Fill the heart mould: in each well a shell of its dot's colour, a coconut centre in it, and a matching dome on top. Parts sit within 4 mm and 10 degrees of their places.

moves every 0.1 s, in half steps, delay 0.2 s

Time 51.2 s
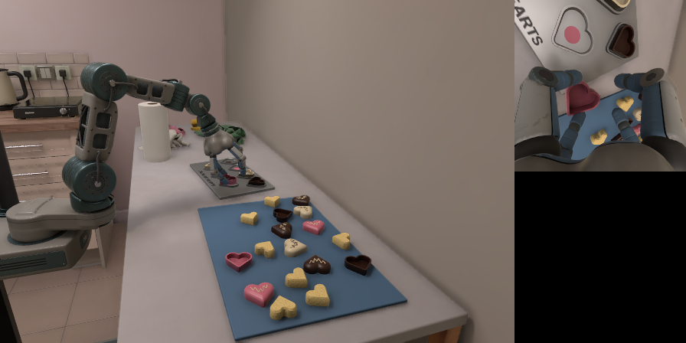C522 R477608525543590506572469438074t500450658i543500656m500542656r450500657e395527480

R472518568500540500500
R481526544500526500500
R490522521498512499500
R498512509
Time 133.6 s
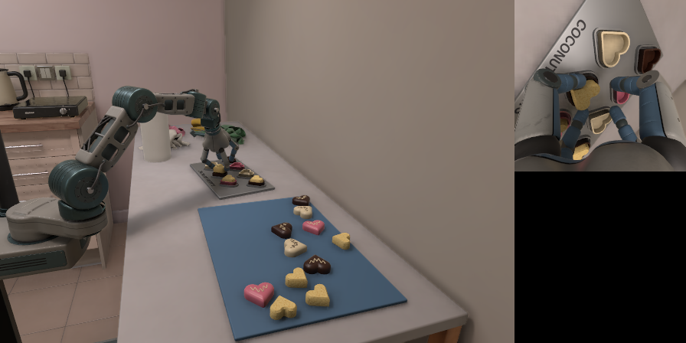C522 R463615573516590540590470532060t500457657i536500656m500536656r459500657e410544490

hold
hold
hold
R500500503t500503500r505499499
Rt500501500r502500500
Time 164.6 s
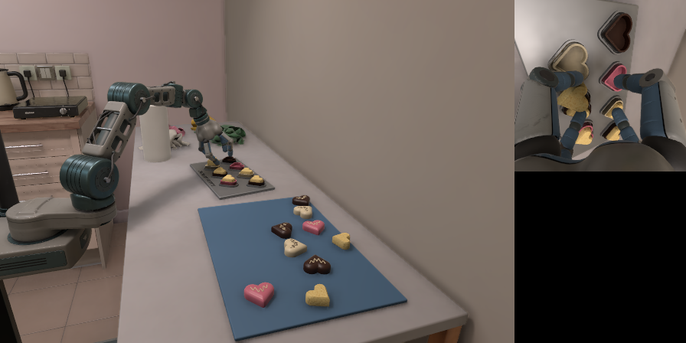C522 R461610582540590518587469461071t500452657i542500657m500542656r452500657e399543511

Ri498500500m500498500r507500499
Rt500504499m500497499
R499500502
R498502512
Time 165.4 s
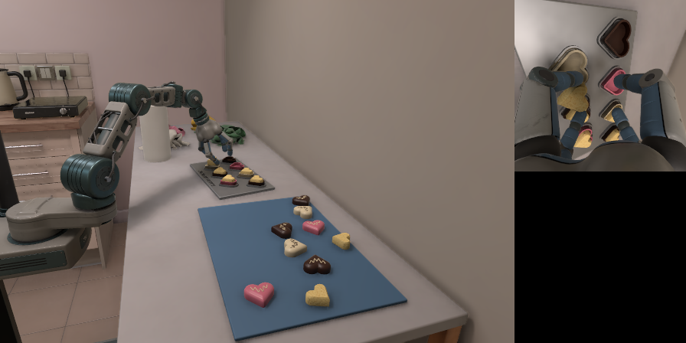C522 R460611586540590518587469462071t500452657i542500657m500542656r453500657e399544513

R493512533500498500500t500503500i501500500m500501500r505499499e500522528
R495514522
R498514509r505499499
R500514503
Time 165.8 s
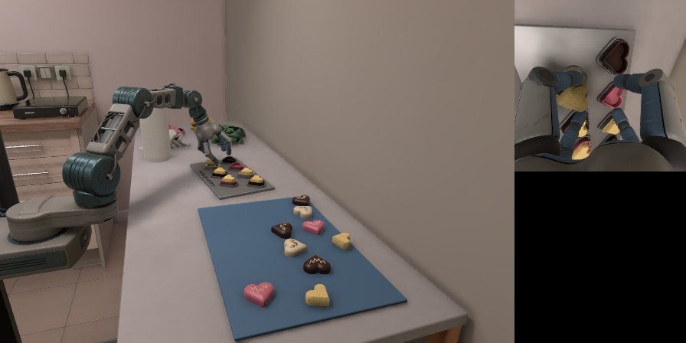C522 R458613593540590518588469463071t500452657i542500657m500542656r453500657e398547520

R500514500
hold
hold
R500500500
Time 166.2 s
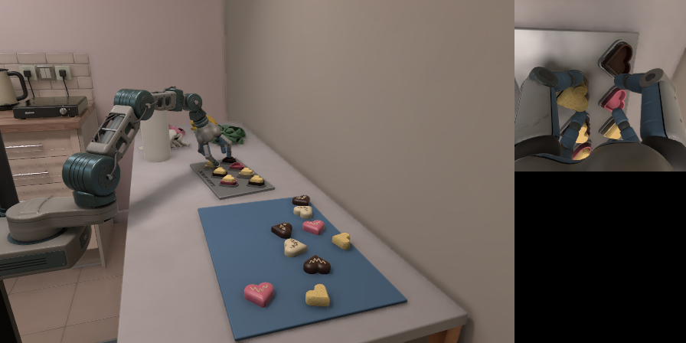C522 R458616594540590518588469464072t500451657i542500657m500542656r453500657e399549521

Ri499500500m500499500r506499499
Rr506499499
Rr506499499
Rr504499499
Rt500501500r501500500
Rt500499500i502500500m500502500r499500500
R501498498t500497500i504500500m500504500r497500500
Rt500495500i506500500m500506500r495500500
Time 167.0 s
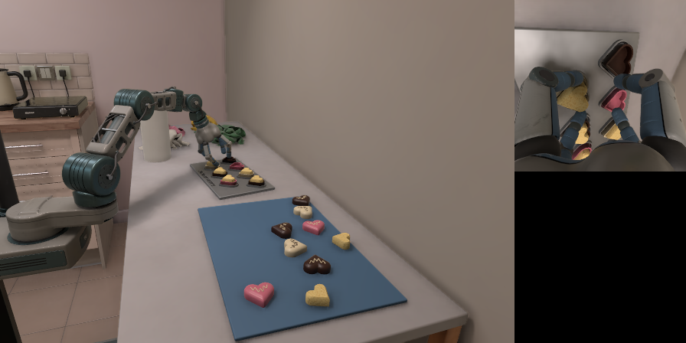C522 R458616594540590518588469464071t500451657i542500657m500542656r452500657e399549521

R502498501t500493500i510500500m500510501r494500500
R500498500t500496500i509500500r496500500
R500498500t500499500m500506501
Rt500502500
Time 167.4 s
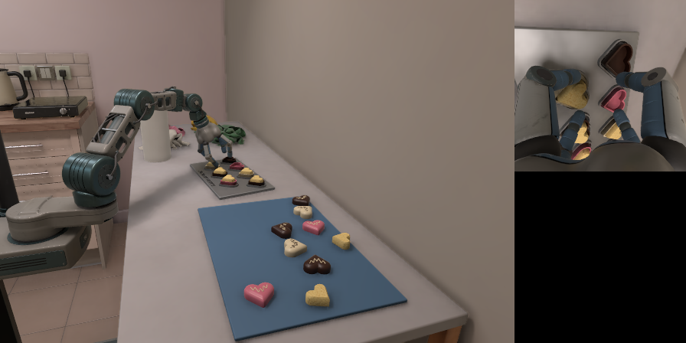C522 R458616594540590518588469463082t500446657i547500657m500547656r447500658e399549521

Rm500502500
Rt500501500
hold
R500488497
R502468494
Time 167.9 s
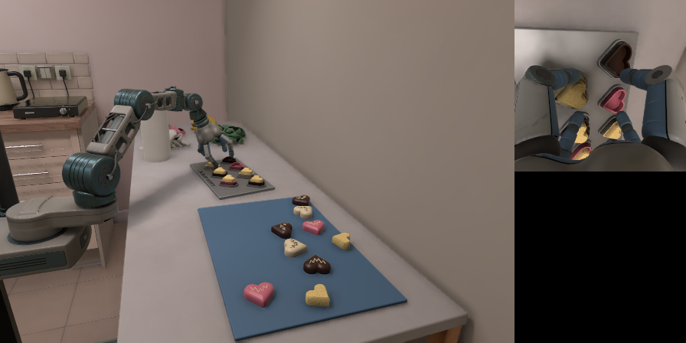C522 R459616594540590518588469463089t500446657i553500657m500554657r446500658e399549521

R512456471501502498500
R523460436501506498500
R537472400503508497500t500502500i498500500m500497500r503500500
R544486383503508497500t500505499i493500499m500493499r507500499
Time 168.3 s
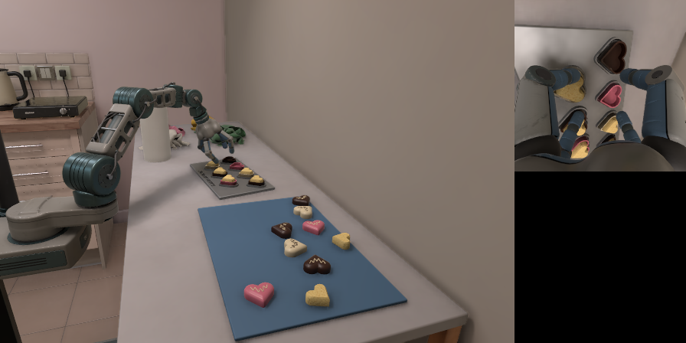C522 R459610592540590518587468463089t500446657i554500657m500554657r446500658e398547519

R547496377501510496500t500501500i498500500m500498500r502500500
R548498375500510497500t500505500i493500500m500493500r507500500
R546498374500510497500t500502500i498500501m500498500r502500500
R548498373503510497500t500505499i494500500m500494499r507500499
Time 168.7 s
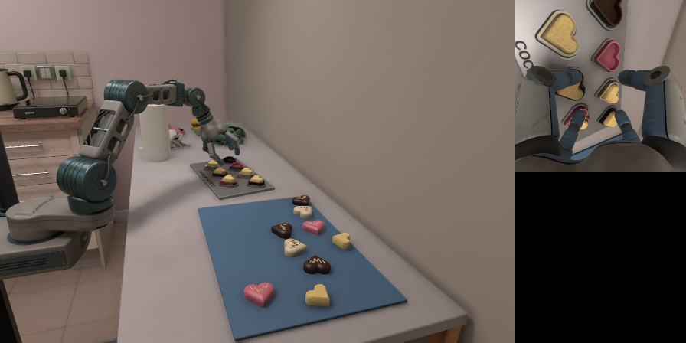C522 R468607569544588517584467457082t500449657i550500656m500550657r450500657e400539501

R548500373503510497500t500499500i502500500m500502500r498500500e501488412
R546500374501510496500i503500500
R546500374500510497500t500498501
R547498377500510497500
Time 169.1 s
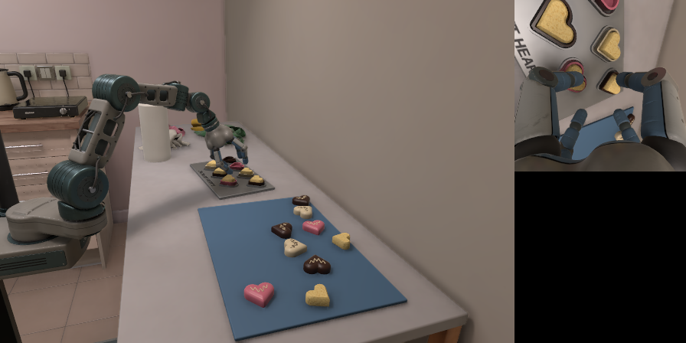C522 R478606543547587515580465451075t500452657i546500657m500546657r454500657e400535482

R548498375501510496500
R548498375501508496500
R548498373501508496500
R546498374501510496500
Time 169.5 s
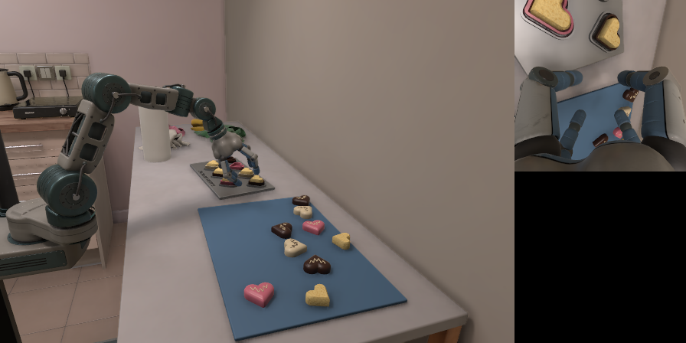C522 R487606520550586512576463446080t500450658i549500657m500549657r451500657e399533467

R546498374501510496500
R546500374501510496500
R549500374501510496500e510510448
R548500375501510496500e513512451
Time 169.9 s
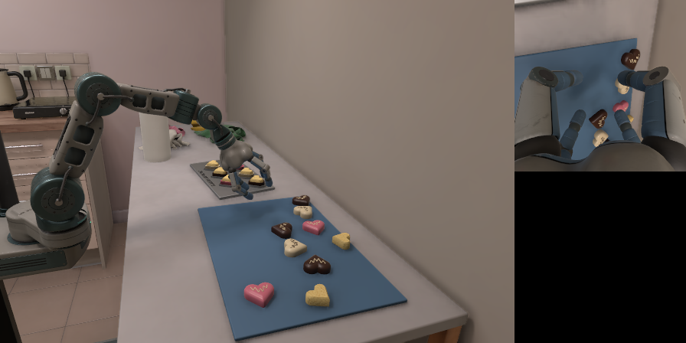C522 R498606490554584509570461440080t500450658i549500657m500549657r451500657e400532455

R546498374500510494500e514514452
R547498377500510494500
R546498374500510494500
R548498373501510496500
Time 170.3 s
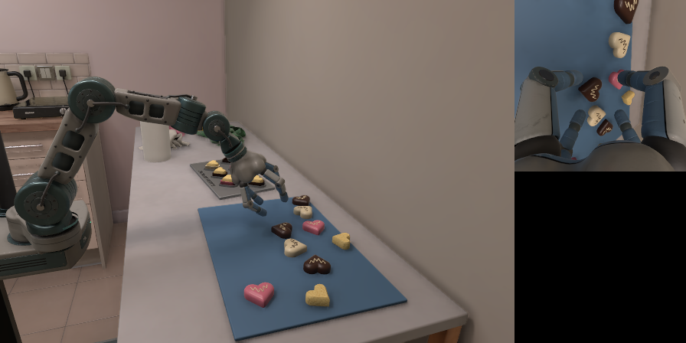C522 R508606464557582505564459435080t500450658i549500657m500549657r451500657e402534445

R546500374501510496500
R546500374500510494500
R546500374500510494500
R548498375500510494500
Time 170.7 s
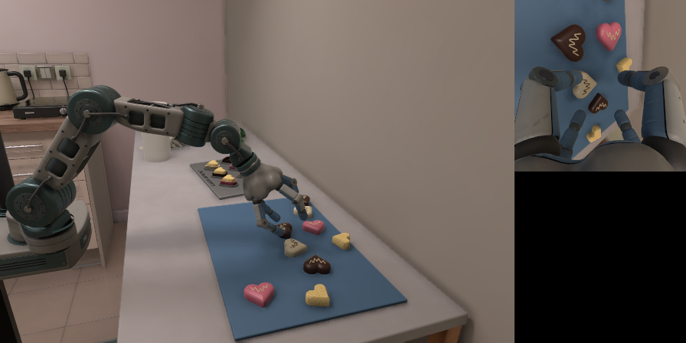C522 R517605438560580502558458431080t500450658i549500657m500549657r451500657e408538435

R546502381500508494500e538548449
R541508393500508494500e536552452
R531518414500508494500
R520526446
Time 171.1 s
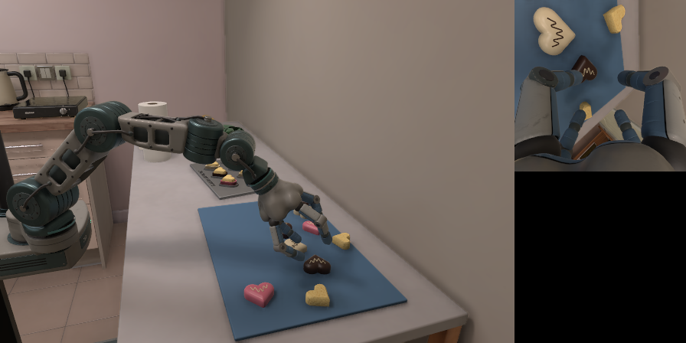C522 R527605412562578497552456427080t500450658i549500657m500549657r451500657e416546425

R511524475
R503512490
hold
hold
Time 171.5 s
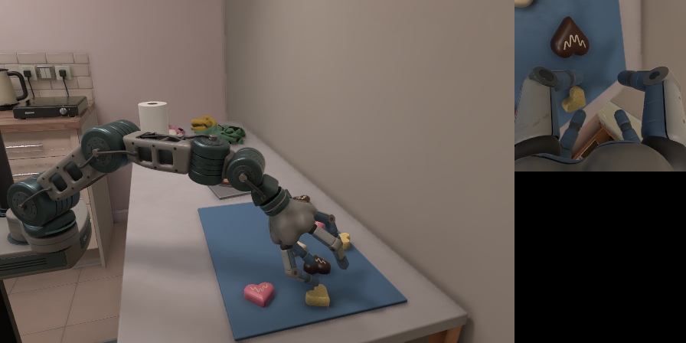C522 R532610398564577495549455426080t500450658i549500657m500549657r451500657e421554419

R505504488500502500500
R509510477
R512524471
R511534475
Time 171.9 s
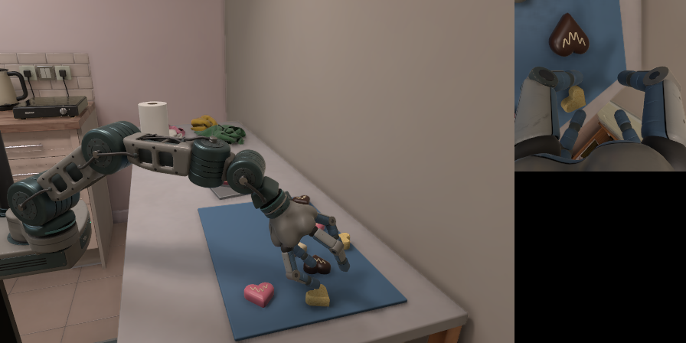C522 R532610397564577495549454425080t500450658i549500657m500549657r451500657e421554419

R506536487
R501530496
R500516500
R500506500
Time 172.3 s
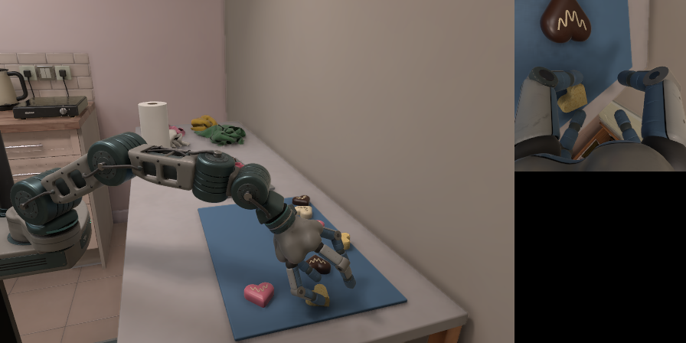C522 R534616393564577495548455425080t500450658i549500657m500549657r451500657e424560416

hold
Rt500501500i499500500m500499500r501500500
Rt500504499i494500499m500494499r506500499
Rt500505500i496500500m500496500r504500500
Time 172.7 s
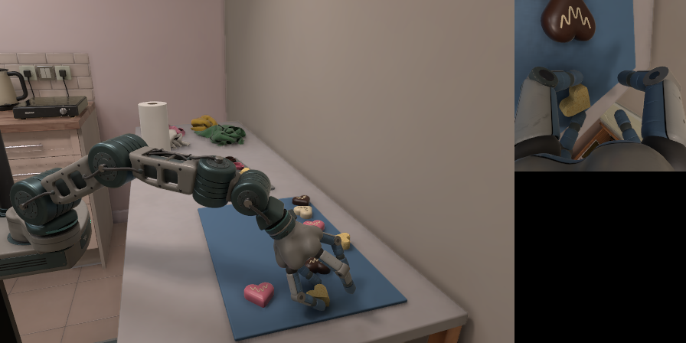C522 R534619392564577495548454425080t500450658i549500657m500549657r451500657e424560416

Rt500505500i496500500m500496500r504500500
Rt500504501i497500501m500497501r504500501
Rt500504500i496500501m500496501
Rt500502500i498500500m500498500r503500500
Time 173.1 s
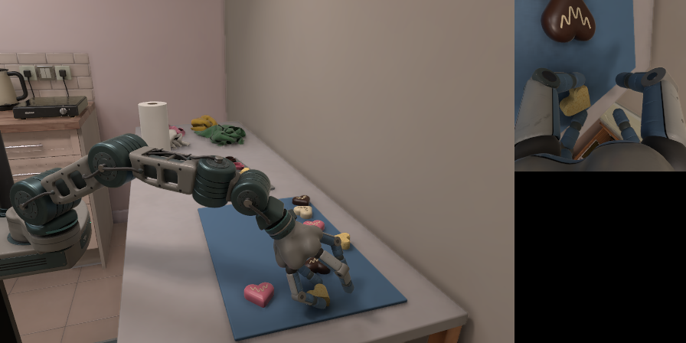C522 R534619392564577495548454425070t500456657i545500657m500545657r455500657e424560416

Rt500503499i496500499m500496499r506500499
Rr506500498
Rt500506499i495500499m500494499r508500498
Rm500496499
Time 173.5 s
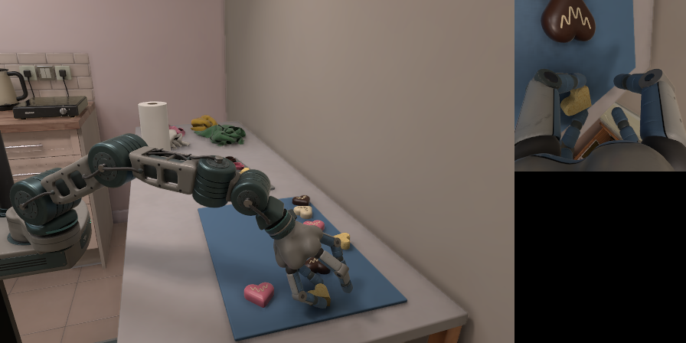C522 R534619392564577495548454425065t500457658i541500657m500541657r457500658e424560416

hold
Rt500504499r506500499
Rt500503499i501500500m500501500r505500499
Ri502500501m500503501r504500500
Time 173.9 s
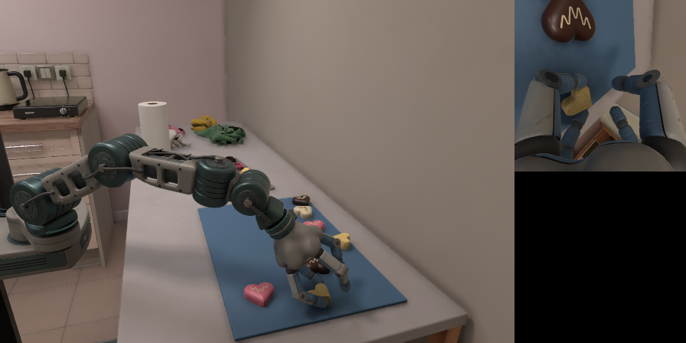C522 R534619392564577495548454425059t500459658i537500656m500537656r457500657e424560416

Rt500502500i503500501r503500500
Rt500504499i499500500m500499500r506500499
Rr508500498
R499488502
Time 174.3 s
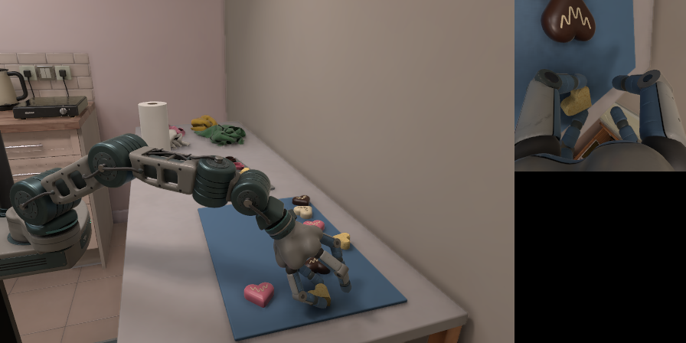C522 R534619392564577495548454425061t500458658i539500657m500539657r456500658e424560416

R499468502
R491450516500504500500
R476440540500510500500
R460442569500516500500
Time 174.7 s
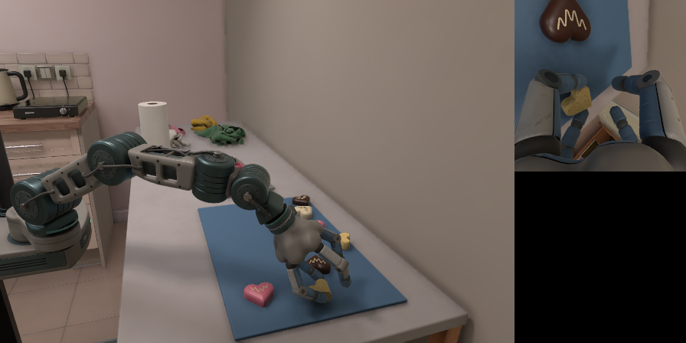C522 R534615393564577494548454425059t500459657i537500656m500537656r457500658e424559417

R444458591499522502500e444428563
R436480606499524502500e442436569
R433494611499526502500
R433498611500526500500
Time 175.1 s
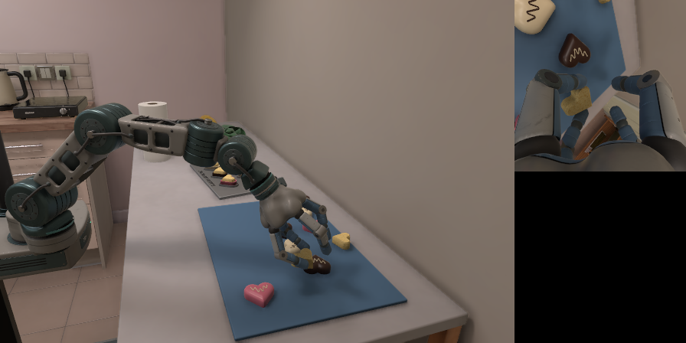C522 R525605408563576487538454420059t500459657i537500656m500537656r457500658e415546426

R434502612502526501500
R434502609500526503500
R434502612500528503500
R434502612499528502500
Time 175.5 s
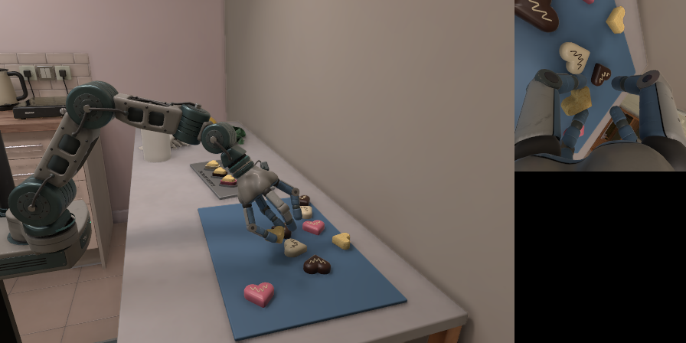C522 R511604430560576476523455414059t500459657i537500656m500537656r457500658e405535440

R434500612499526502500
R434502612499526502500
R434502612499528502500
R436506606499526502500
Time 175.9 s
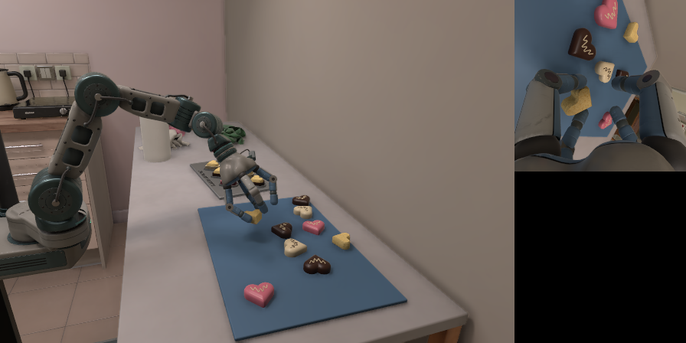C522 R499604449555576466509454411059t500459657i537500656m500537656r457500658e400532454

R443510596499524502500e506516573
R456518573499518502500
R471528549500512500500
R485526527502506501500
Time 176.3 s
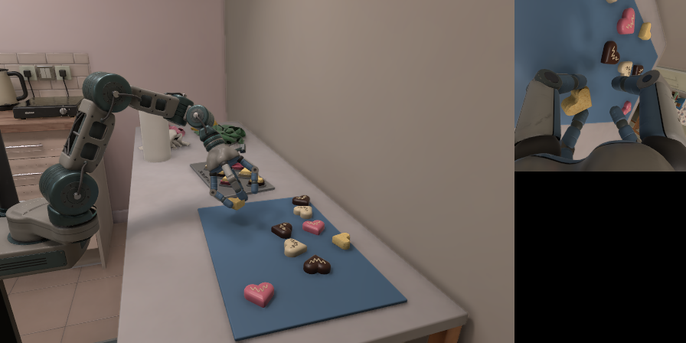C522 R485605473548576456492454411059t500459657i537500656m500537656r457500658e400532469

R494514510
hold
hold
R501514498
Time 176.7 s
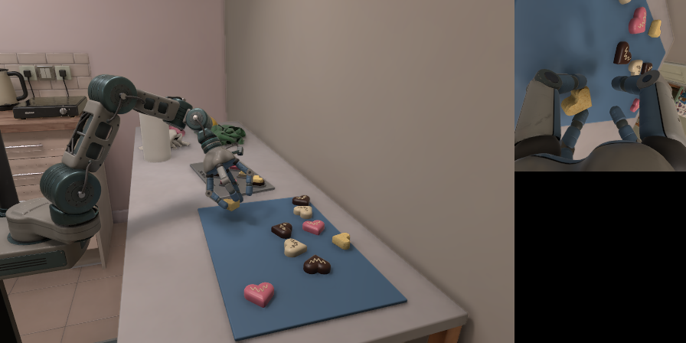C522 R482609477546577455489455412059t500459657i537500656m500537656r457500658e401535475

R500530497499498502500
R500538497
R500536500500498500500
R499528502
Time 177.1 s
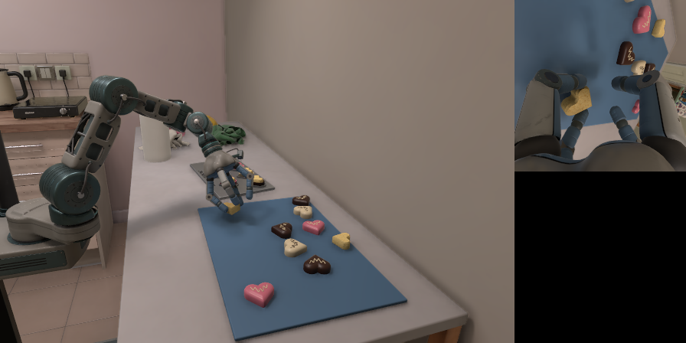C522 R482613477545577455489454412059t500459657i537500656m500537656r457500658e402535475

R500518500
R500510500
hold
hold
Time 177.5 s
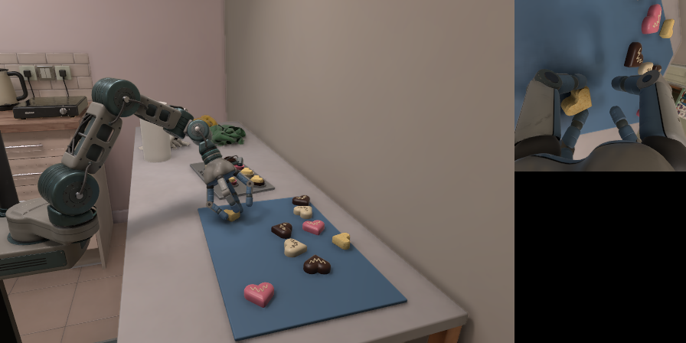C522 R482618477546577455490454412059t500459657i537500656m500537656r457500658e403537476

Rr507501498
Rr507501498
R501498498t500502500r504501499
Rt500501500r499500500
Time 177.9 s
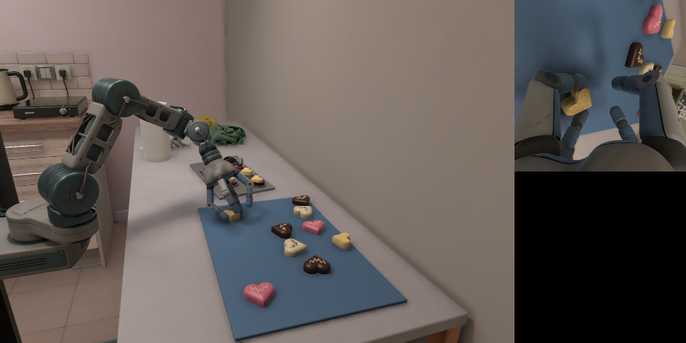C522 R482619477546577455490454412059t500459657i537500656m500537656r457500658e403537476

R501500498t500498500i502500500m500502500r498500500
R501500498t500496500i505500500m500505500r496500500
Rt500493500i510500501m500510501r494500500
Rt500493500m500509501r494500500
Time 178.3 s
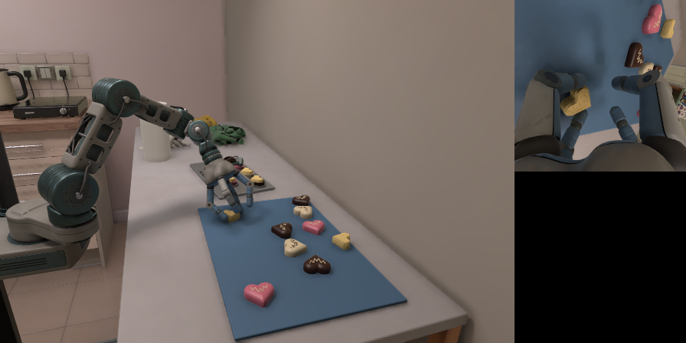C522 R482619477546577455490454412060t500458658i537500656m500537656r455500658e403537476

Rt500497500i507500501m500507501r498500500
hold
hold
R500480500500494500500
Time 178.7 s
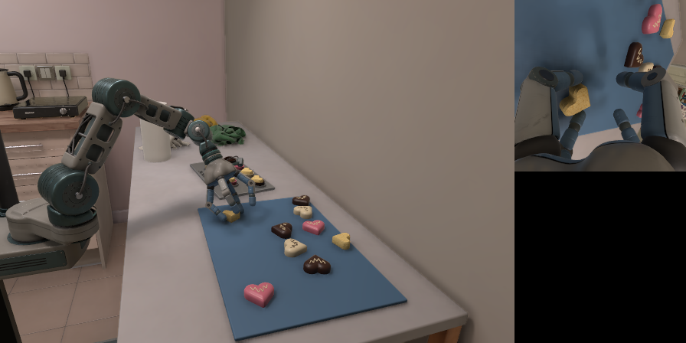C522 R482619477546577455490454412078t500450658i547500657m500547657r450500658e403537476

R499460502500486500500m500501500
R499456502502470501500
R500466506503450503500t500495500i506500500m500507500r495500500
R499478507502436504500
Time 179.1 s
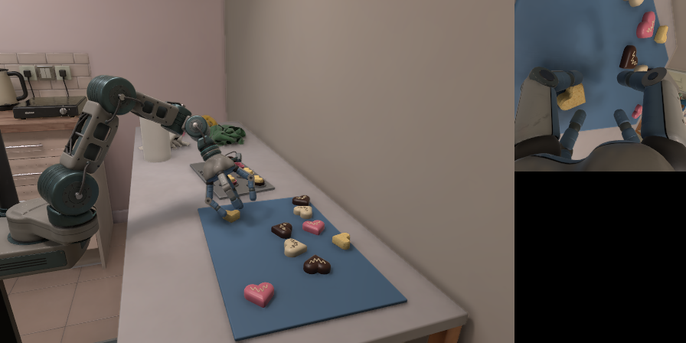C522 R482615477548577457494454411078t500451658i548500658m500548657r451500658e401535473

R496484507503432505500t500495500r495500500
R497490510502430507500t500498500i503500500
R497494510502428507500
R497498510500428506500
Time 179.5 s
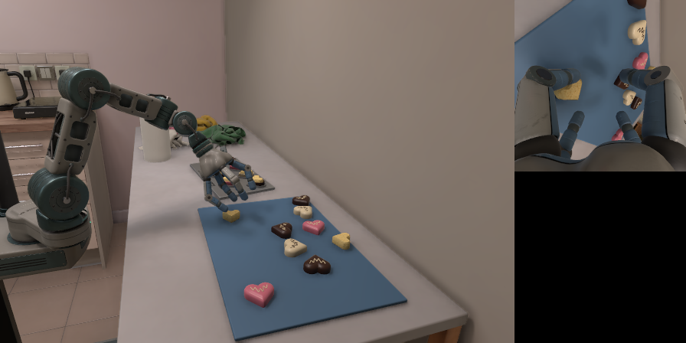C522 R482609479559579484537456418089t500446658i553500658m500554657r446500658e391529458

R494498510500428506500
R491500511502428507500
R491500511502426507500
R491500511500426506500
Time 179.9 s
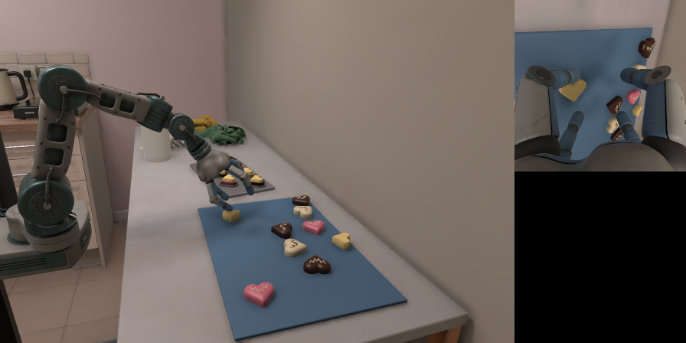C522 R481609483556581514574458447090t500445658i555500658m500554657r445500658e385527446

R489502509498428506500
R487504510496428505500
R487504510496428505500
R486504507496428505500e563534485
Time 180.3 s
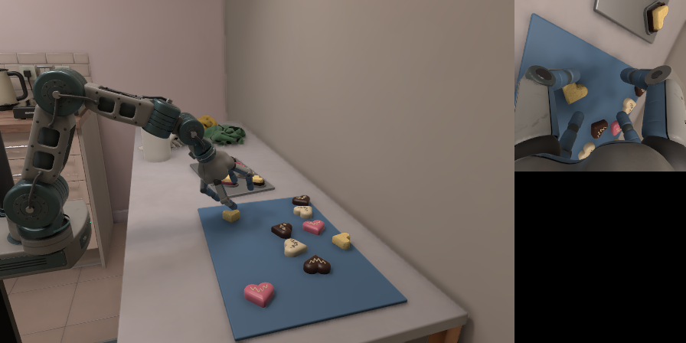C522 R478609486539584538592461492090t500445658i555500658m500555657r445500658e388528439

R486504507496428505500
R483506504497434503500
R486508504497440503500
R487510502497454503500
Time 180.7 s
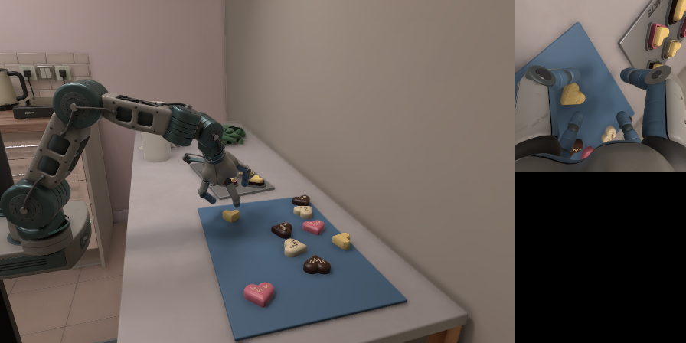C522 R475609488518586549586463534090t500445658i555500658m500555657r445500658e400534437

R492510501497468500500
R494506500499484502500
R499502502500494500500
hold
